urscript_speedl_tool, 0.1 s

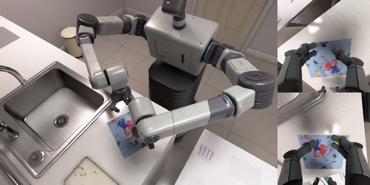R -101 695 440, -1 100 2, 84 0 54, 41, tips 0 -30 145, 12 27 146, -12 27 146. L -4 698 271, 1 100 -2, -95 1 -32, 38, tips 0 29 144, 12 -26 146, -12 -26 146. Camera 760, -3 80 60, 100 4 0

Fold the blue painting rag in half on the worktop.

speedl(in_tool([-0.010, -0.004, 0.025, 0.00, 0.01, -0.33]), a=5) # right
rq_move(160) # right
set_thumb([0.000, 0.000, 0.000]) # right
set_index([0.000, 0.000, 0.000]) # right
set_middle([0.000, 0.000, 0.000]) # right
speedl(in_tool([-0.002, 0.003, 0.020, 0.00, 0.00, 0.00]), a=5) # left
rq_move(160) # left
set_thumb([0.000, 0.000, 0.000]) # left
set_index([0.000, 0.000, 0.000]) # left
set_middle([0.000, 0.000, 0.000]) # left
